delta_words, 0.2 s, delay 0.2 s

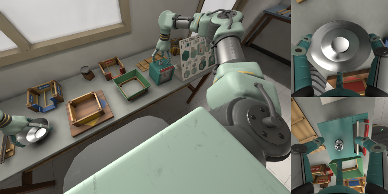R 116 466 626, 2 100 0, -21 1 -98, 87, tips 0 -52 147, 45 26 147, -45 26 146. L -618 587 156, 0 100 0, -67 0 74, 140, tips 0 82 145, 66 -37 147, -66 -37 147. Base. Camera 634, 0 84 55, 100 0 0

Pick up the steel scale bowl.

R right 13 up 23 near 13 cw 13 close 1t500501500i500500500m500501501 L left 1 up 66 close 15t500490504i488508504m512509504 B500500500
